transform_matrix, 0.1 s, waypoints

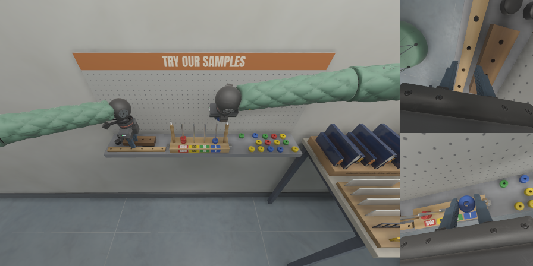R 736 -99 199, 57 -1 -82, -1 -100 1, 31. L 706 329 59, 0 -1 -100, 100 0 0, 34. Base. Head 0 44. Camera 147 2 670, 72 -1 -70, -1 -100 0
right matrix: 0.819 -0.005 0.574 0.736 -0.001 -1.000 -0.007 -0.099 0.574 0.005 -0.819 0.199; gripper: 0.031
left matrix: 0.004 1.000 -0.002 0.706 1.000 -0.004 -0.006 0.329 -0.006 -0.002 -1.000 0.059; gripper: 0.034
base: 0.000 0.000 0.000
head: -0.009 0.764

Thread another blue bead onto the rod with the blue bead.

right matrix: 0.816 -0.002 0.578 0.736 -0.001 -1.000 -0.003 -0.085 0.578 0.002 -0.816 0.185; gripper: 0.024
base: 0.000 0.001 0.001
head: -0.007 0.763
